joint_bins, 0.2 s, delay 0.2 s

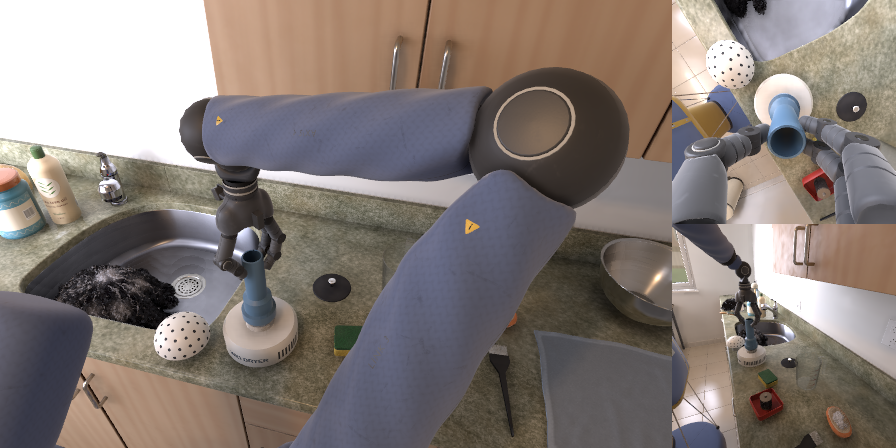R joints 153 25 -117 122 -62 48 -144, 544 -47 1155, 1 0 -100, 86 -51 1, 32, tips 0 -27 175, 15 28 178, -15 26 177. Torso joints 528. Camera -21 -344 1748, 77 17 -62, 24 -97 2

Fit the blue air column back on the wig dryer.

126 129 127 128 129 128 127 28 128 128 128 128 128 128 128 128 128 128
